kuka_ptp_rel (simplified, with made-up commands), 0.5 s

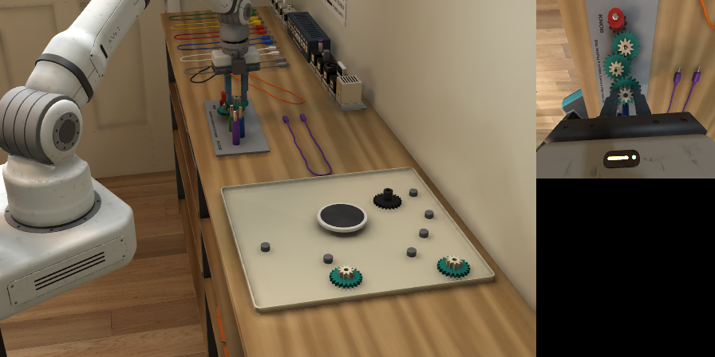R joints -24 56 69 0 54 139, 680 278 83, 0 1 -100, 91 -42 0, 27. Torso joints 580. Base. Camera -367 -1116 837, 55 67 -49, 77 -64 -1

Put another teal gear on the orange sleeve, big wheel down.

PTP_REL {A1 -0.02, A2 0.89, A3 0.09, A4 0.01, A5 -0.98, A6 0.01}
GRIP(17.2)
